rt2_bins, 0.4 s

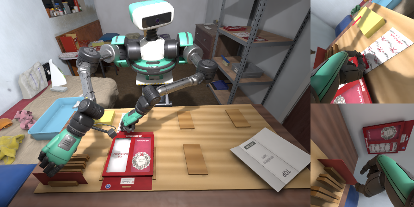R 769 -317 115, 5 -67 -74, 99 -6 12, 15, tips 15 26 124, 15 68 125, 6 43 74, -10 41 66, -21 39 59. L 552 -95 38, 7 5 -100, 0 100 5, 0, tips 33 -78 94, 29 -109 122, 5 -41 64, -10 -38 59, -22 -37 55. Base. Camera 1010 29 542, -80 -3 -60, 0 100 -5

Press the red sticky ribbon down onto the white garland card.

0 130 128 127 127 125 132 215 128 128 128 128 128 128 128 128 128 128 128 128 128 128 128 128 128 116 128 128 128 255 128 128 128 128 128 128 128 128 128 128 128 128 128 128 128 128 128 128
